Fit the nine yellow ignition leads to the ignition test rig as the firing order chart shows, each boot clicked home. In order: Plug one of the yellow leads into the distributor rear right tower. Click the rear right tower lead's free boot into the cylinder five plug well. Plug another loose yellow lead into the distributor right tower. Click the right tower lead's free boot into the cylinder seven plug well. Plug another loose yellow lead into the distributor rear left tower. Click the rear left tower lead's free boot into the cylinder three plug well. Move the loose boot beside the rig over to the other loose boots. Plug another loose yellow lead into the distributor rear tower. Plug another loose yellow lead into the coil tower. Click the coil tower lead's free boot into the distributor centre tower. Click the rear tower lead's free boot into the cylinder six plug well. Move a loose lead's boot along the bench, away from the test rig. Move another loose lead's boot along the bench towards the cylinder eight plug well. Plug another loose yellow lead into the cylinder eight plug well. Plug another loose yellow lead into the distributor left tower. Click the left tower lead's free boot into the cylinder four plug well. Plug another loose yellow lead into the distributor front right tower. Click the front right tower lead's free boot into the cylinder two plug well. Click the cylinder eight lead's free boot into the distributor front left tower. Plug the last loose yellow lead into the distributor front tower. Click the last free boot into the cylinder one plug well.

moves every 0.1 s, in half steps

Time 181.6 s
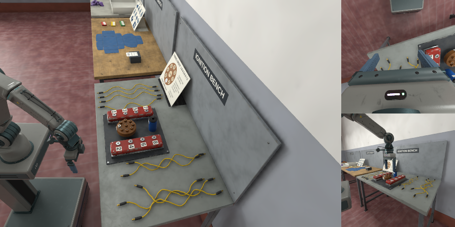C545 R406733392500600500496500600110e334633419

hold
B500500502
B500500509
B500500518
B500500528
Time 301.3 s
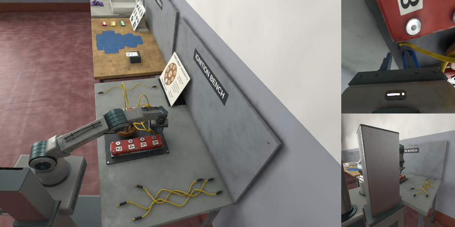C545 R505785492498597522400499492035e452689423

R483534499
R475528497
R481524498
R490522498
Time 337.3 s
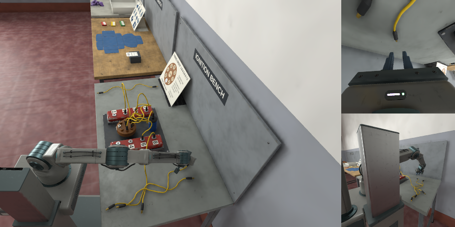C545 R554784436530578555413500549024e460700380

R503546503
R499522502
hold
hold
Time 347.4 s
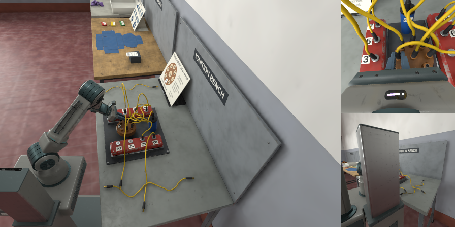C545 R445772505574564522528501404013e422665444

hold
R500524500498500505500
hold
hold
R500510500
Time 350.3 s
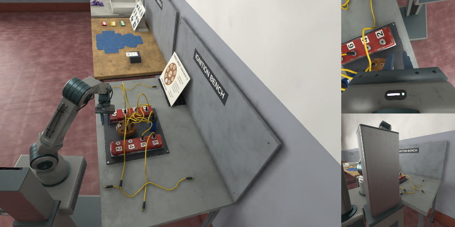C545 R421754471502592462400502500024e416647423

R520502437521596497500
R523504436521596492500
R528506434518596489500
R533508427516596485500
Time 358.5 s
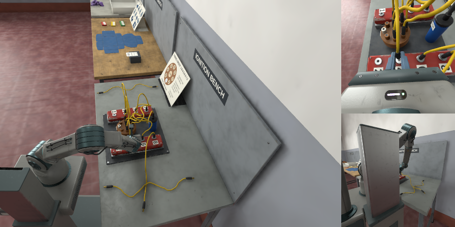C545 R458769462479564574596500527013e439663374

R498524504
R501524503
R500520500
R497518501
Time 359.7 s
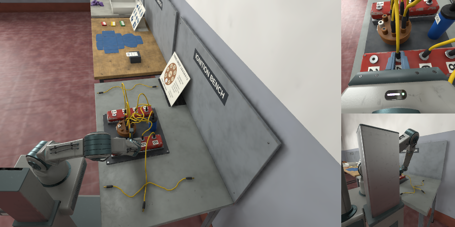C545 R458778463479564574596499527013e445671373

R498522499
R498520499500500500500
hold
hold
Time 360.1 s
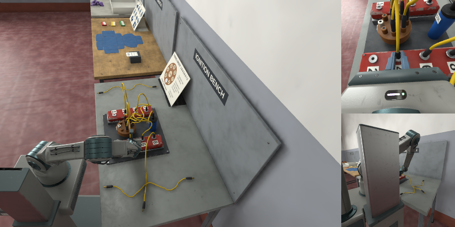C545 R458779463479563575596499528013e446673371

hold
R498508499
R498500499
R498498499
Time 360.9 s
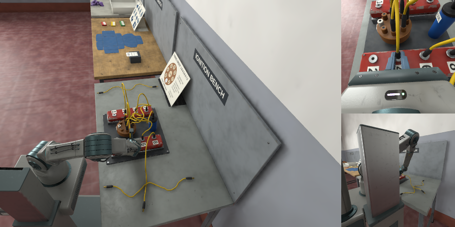C545 R458779463479565574596499527021e445672373

hold
hold
R504488491
R508466473
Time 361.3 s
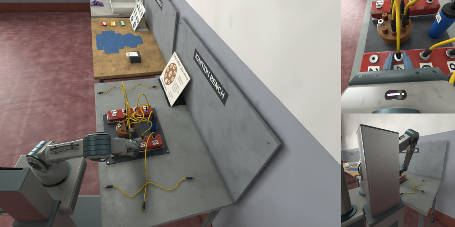C545 R458778463479564574596499528024e444670372

R515452458497498501500
R522448451496494500500
R544454447487486494500
R572462438475474488500
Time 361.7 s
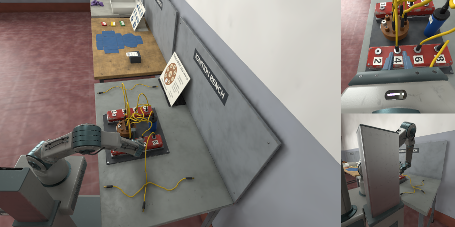C545 R464767452477568569595499532024e436659374

R593472437465464484500e499484561
R607486439459456479500e518506561
R614498442457454474500e529522562
R618504448459452470500e532532561
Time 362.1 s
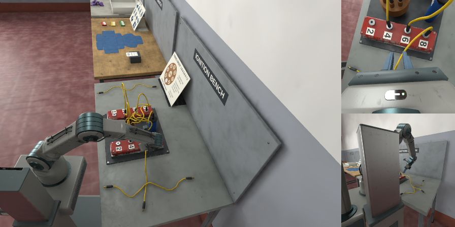C545 R486763438472588539581499559024e438659387

R619510451461450465500e532536554
R620514453464450459500e527534547
R620516453467452456500e523530537
R619518455472450454500
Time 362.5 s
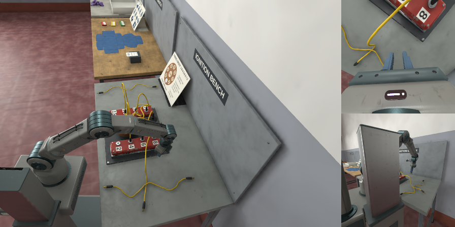C545 R511764427490599507554500584024e444666397

R621522456478450452500
R621526456481450450500
R618532457486452448500
R618540459491452448500
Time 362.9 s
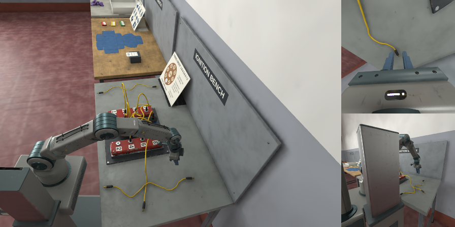C545 R537769418525597495520499598024e448672398

R605552462496456452500
R583566472498464462500
R555570481501476474500
R527566493502488486500
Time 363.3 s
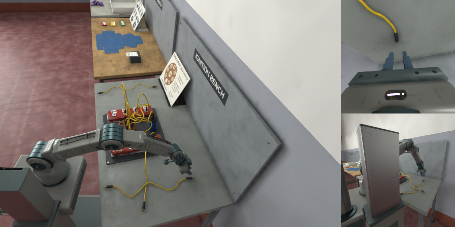C545 R555782411550586503494500600024e454683392

R509548500
R500524504
hold
hold
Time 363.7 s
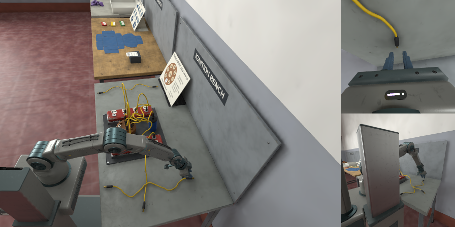C545 R556788411553585505492500600024e456687393

hold
R501522498499502497500
R499544497
R498550499501502498500
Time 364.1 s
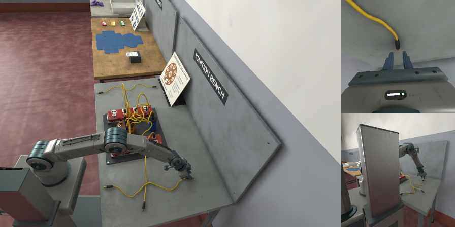C545 R556793410554584504493500600024e457690394

R501540498
R499532497500502500500
R498526499
R499514502
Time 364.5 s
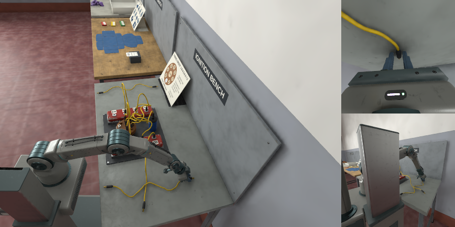C545 R556800410554584503494500600024e459695396

hold
hold
R500504500500500500475
hold
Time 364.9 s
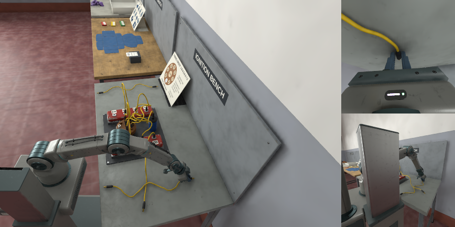C545 R556801409554584503494500600014e459695397

hold
hold
R500486504
R500458504
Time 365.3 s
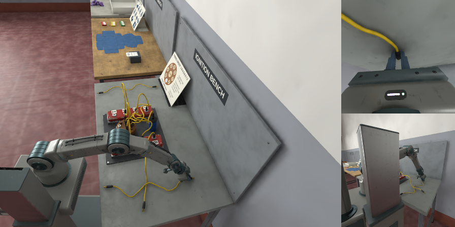C545 R557799410554584503494500600013e459694397

R498428504500494500500e485456469
R493412506500486504500e479450449
R489402510499474508500e477454430
R483390519498458510500e475460416
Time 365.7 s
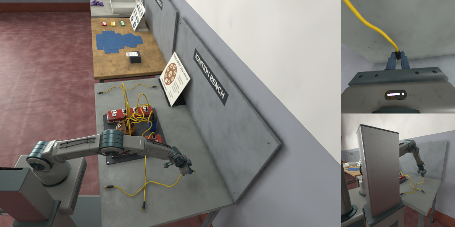C545 R554779412550586510480501598013e455684387

R470382522496446514500
R460380521495440515500
R448386523493438516500
R433396522491438516500
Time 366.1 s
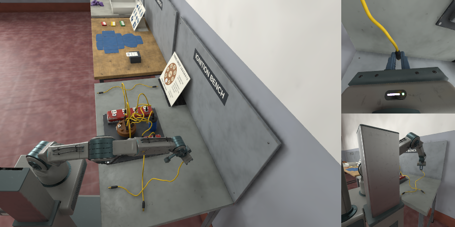C545 R545755417532592523440501580013e449676373

R421404519488438517500
R411412517484436515500
R402424517481432513500
R390440516479426512500e467460491
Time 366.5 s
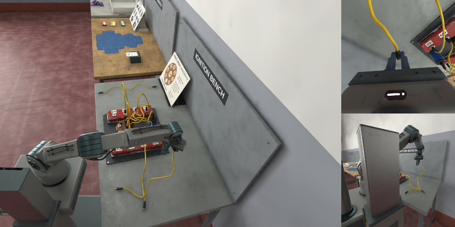C545 R525737421512597522409501542013e441667370

R382458512478422510500e461458489
R378474508475420506500e454452495
R373484508472420503500e446448498
R371488507474418499500e437444498
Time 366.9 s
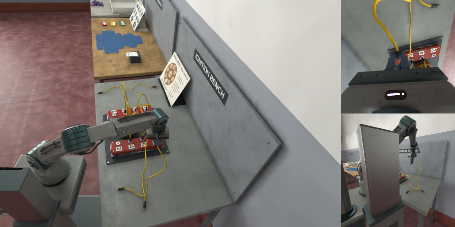C545 R499732423500600506401501484013e431656369

R371490507476418496500e428440500
R373490508476420491500e417440504
R375496518477422487500e411442512
R379504535481426485500e413446522
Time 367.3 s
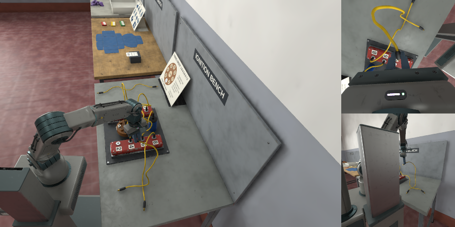C545 R472731426509599491427500432013e413643370

R387514554483434484500e428456533
R401524569486442483500
R409530579489448482500
R411532585493450481500
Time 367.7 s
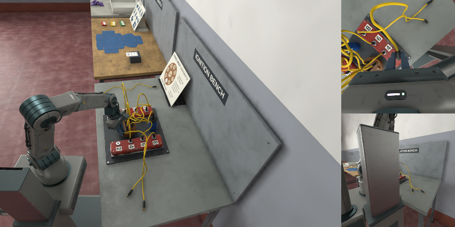C545 R451736441528595488462499407013e400635380

R413534586495452482500
R414534584496454480500
R423536583497456479500e501500560
R435536580498458475500e548516553
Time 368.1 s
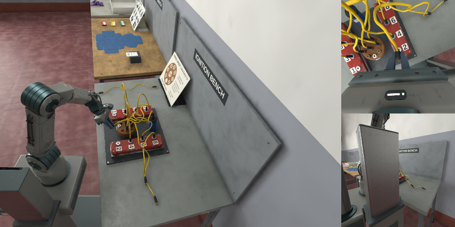C545 R433744459545589497496499400013e396633394

R455538574500462471500e582534561
R488542569504470462500e600550580
R519546566508476453500e608572602
R533546563510478450500e593584615
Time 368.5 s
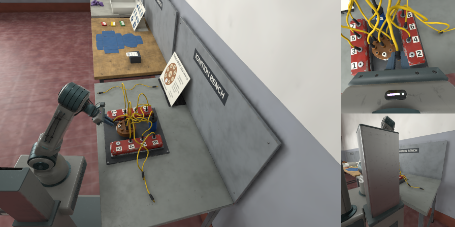C545 R433753474569572512518499402013e417644411

R537548559511482452500e569588615
R539550549510486458500e550586602
R539548531507492475500
R535540514502496490500
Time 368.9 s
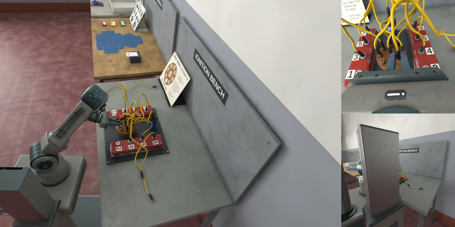C545 R440763483582553522526500404013e429662431

R523522504
hold
hold
hold
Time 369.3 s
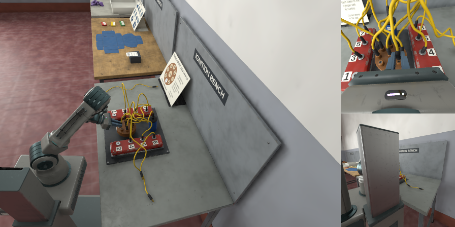C545 R442765484582552523527500404013e431664433

hold
hold
hold
hold
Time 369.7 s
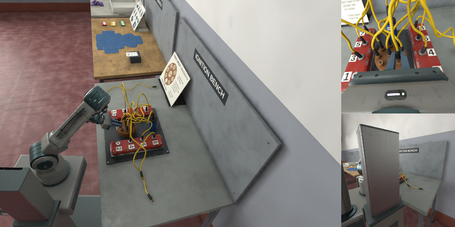C545 R442765484582552523527499404013e431664433

hold
hold
hold
hold
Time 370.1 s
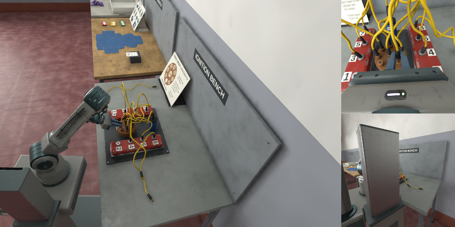C545 R442765484582552523527499404013e431664432

hold
hold
hold
R500500500
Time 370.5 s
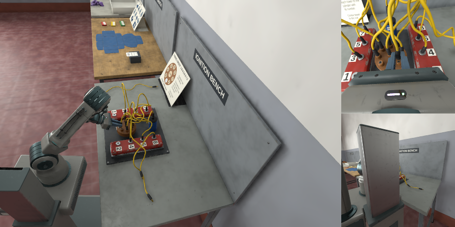C545 R442765484582552523527499404013e431664432

hold
hold
hold
R500500500
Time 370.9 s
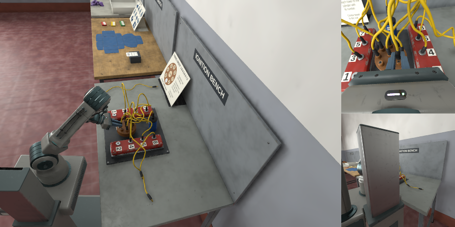C545 R442765484582552522527499404013e431664433

hold
hold
hold
hold
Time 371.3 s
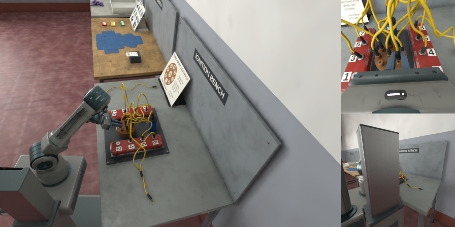C545 R442765484582552522527499404013e431664433

hold
hold
hold
hold
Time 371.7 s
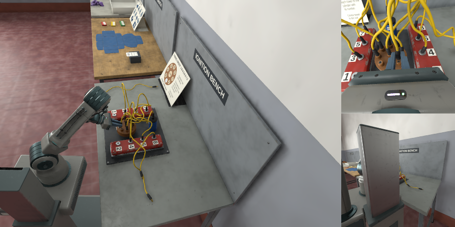C545 R442765484582552522527499404013e431664433

hold
hold
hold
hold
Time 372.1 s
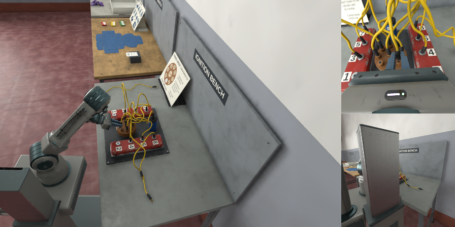C545 R442765484582552522527499404013e431664433

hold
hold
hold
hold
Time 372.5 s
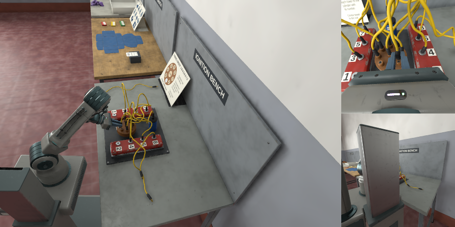C545 R442765484582552522527499404013e431664433

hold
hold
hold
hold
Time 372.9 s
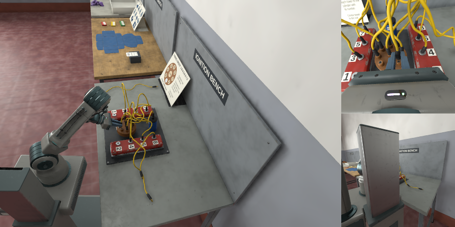C545 R442765484582552522527499404013e431664433

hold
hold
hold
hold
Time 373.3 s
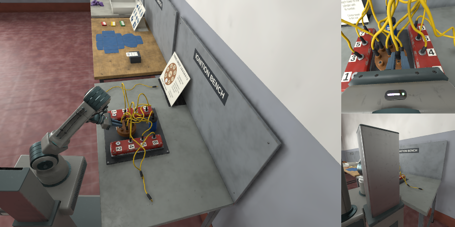C545 R442765484582552522527499404013e431664433

R502512501501500492500
R504522502505500485500
R503526503
R502522501
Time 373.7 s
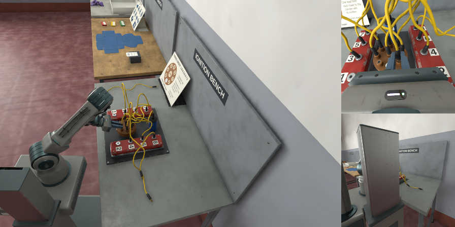C545 R443769484586546524527500404013e432670438

hold
R500508500
hold
hold
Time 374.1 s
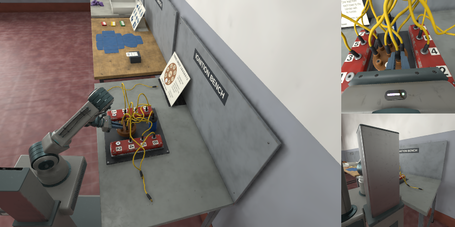C545 R443770484586546524527500404013e432671440

R500516500e512516503
R500526500498500504500e515526507
R502530501497500507500
R504530502495500511500
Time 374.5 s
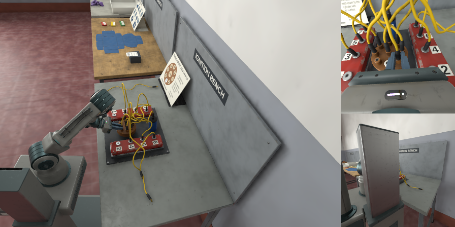C545 R443772484586546523526500404014e434674441

R503524499498500504500
R500524500502500496500
R500524500499500502500
R500520500496500509500
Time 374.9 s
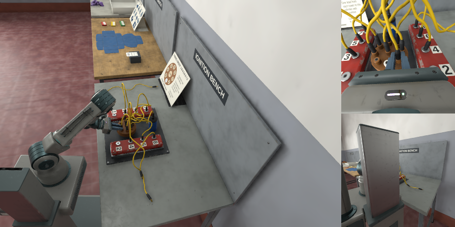C545 R443773484587543524526500404014e434677443

hold
hold
R500508500
R500500500
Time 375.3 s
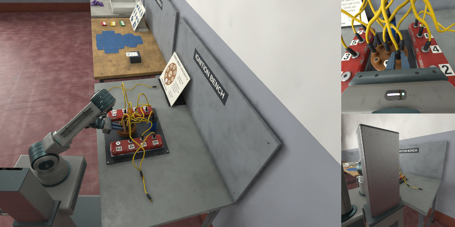C545 R443773484586545523526500403013e434676442

R500498500
hold
hold
R498496499500500500511
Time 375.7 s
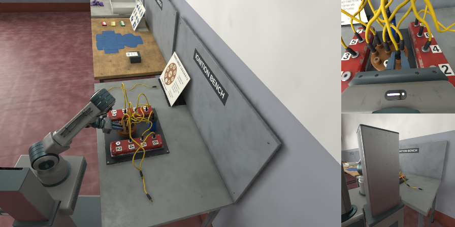C545 R443773484585546523526499404013e434675441

hold
hold
hold
R490492498
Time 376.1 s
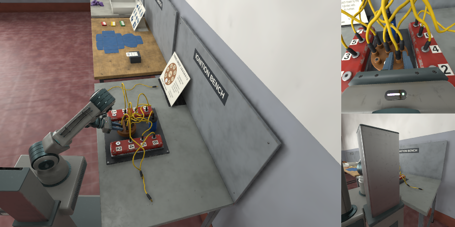C545 R443773484586546523526499404024e433674441

R469474490e487484499
R450460484500502500500e478472499
R445456477499510502500e469466501
R449452463499532506500e468464499
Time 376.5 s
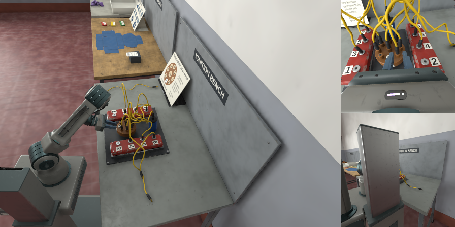C545 R432764480586547518521500402024e429669441

R454448442498562514500e472464489
R464452429499584522500e487468476
R481460426503594523500e504476462
R498470427507598523500e517482448
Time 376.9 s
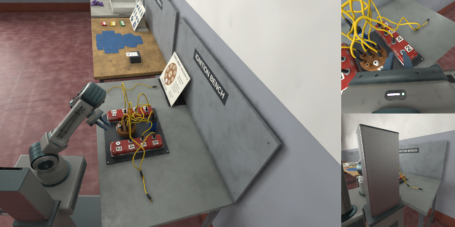C545 R426755465574560469461500408024e426662436

R510476430512598523500e524484436
R517480433515598520500e528484425
R524484434518598515500e525484415
R530490434519598511500e521484406
